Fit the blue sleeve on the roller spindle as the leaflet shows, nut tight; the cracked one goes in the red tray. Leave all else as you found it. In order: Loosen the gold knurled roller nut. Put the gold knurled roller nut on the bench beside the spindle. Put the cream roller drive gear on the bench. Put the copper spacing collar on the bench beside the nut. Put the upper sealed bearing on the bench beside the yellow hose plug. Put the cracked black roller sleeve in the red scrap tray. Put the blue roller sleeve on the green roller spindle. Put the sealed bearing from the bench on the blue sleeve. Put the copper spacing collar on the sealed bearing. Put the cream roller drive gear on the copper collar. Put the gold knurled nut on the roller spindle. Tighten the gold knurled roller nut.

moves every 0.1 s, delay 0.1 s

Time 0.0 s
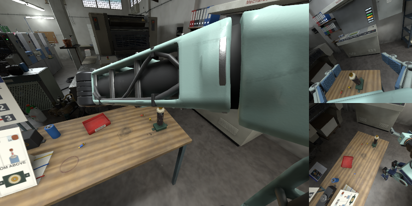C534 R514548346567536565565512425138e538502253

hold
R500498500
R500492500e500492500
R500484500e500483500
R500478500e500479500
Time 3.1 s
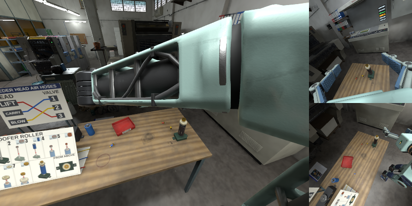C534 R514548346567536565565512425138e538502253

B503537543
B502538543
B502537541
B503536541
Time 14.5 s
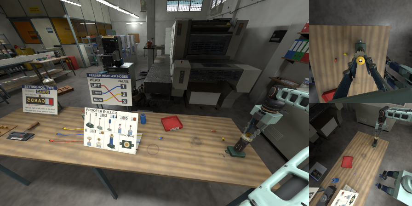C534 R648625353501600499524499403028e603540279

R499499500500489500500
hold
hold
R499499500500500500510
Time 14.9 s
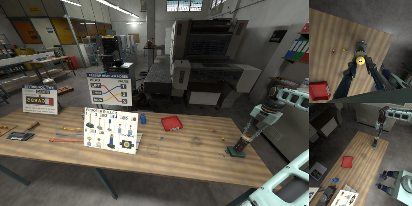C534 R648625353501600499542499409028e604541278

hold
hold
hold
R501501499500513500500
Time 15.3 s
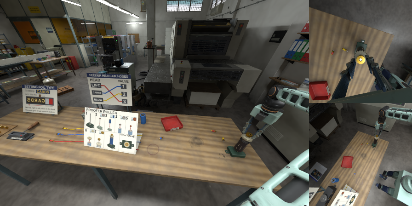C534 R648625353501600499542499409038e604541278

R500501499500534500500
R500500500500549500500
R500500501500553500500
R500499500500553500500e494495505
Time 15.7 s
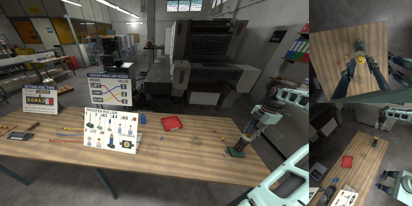C534 R648625353501600499488499401038e602539280

R500500500500553500500
R500500500500553500500
R500500501500553500500
R500500500500554500500
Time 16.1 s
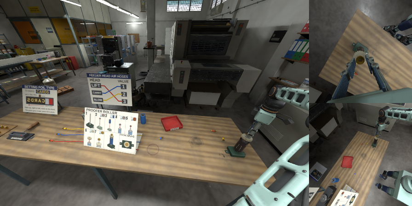C534 R648625353501600500420500440038e598537283

R500499500500554500500
R500500500500554500500
R500500500500553500500e494497506
R500500500500553500500
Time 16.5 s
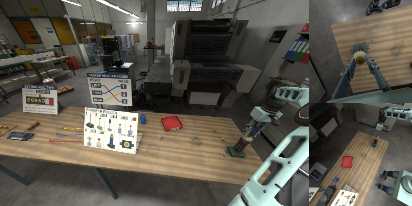C534 R648625353501600500401501517038e594535286

R500500500500554500500
R500500500500553500500
R500500500500553500500
R500500499500554500500
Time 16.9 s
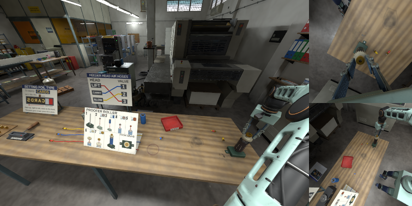C534 R648625353501600500445501583038e591533290

R500500500500553500500
R500500500500553500500e495500506
R500500500500553500500
R501500500500553500500
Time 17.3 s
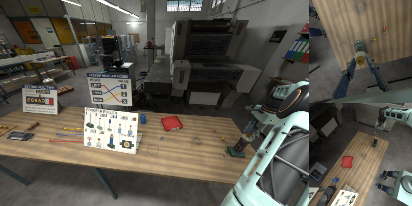C534 R648625353501600499523501597038e588533293

R500500500500553500500
R500500500500553500500
R500500500500553500500
R500500500500553500500
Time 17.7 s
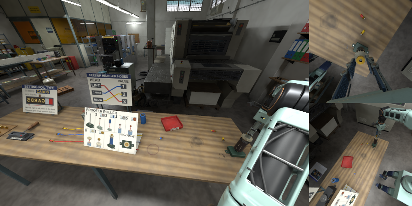C534 R648625353500600499586500550038e584533297

R500500500500554500500
R500500500500553500500
R500500500500553500500e494501507
R500500500500541500500
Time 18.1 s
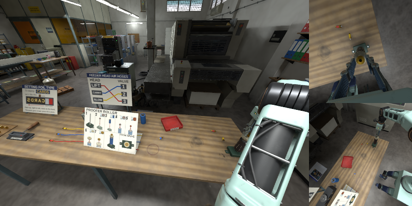C534 R648625353500600500596500471038e581533301

R500500500500519500500
hold
hold
R500500500500500500462
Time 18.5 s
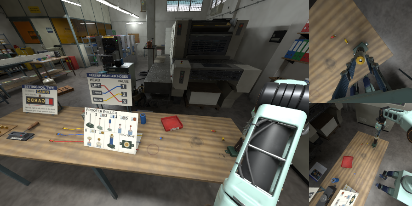C534 R648625353500600500584500446038e579533302

hold
hold
hold
hold
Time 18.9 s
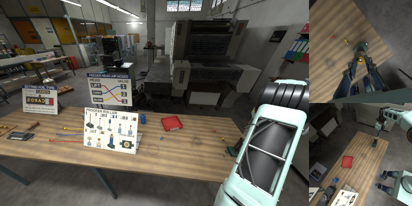C534 R648625353500600500584500446029e579533302

hold
R500500500500488500500
R500500500500466500500
R500500500500451500500
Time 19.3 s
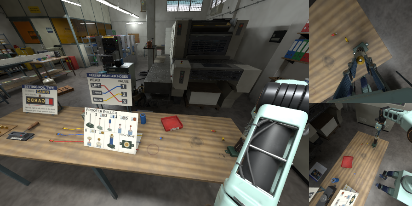C534 R648625353500600500591500459028e580533302

R500500500500447500500
R500500500500446500500
R500500500500447500500
R500500500500447500500e509498489
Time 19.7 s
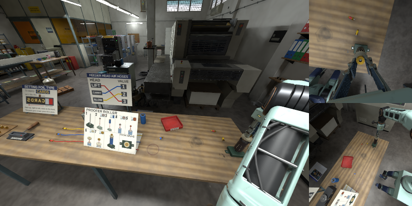C534 R648625353500600499593500537028e583533299

R500500500500447500500
R500500500500447500500
R499500500500447500500
R499500500500446500500
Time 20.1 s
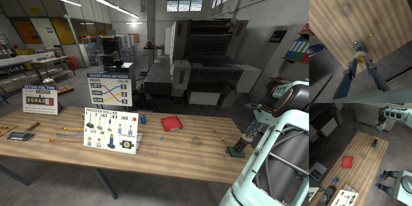C534 R648625353501600499537501593028e586533295

R499500500500446500500
R499500500500446500500
R499500500500447500500e510503489
R499500500500447501500
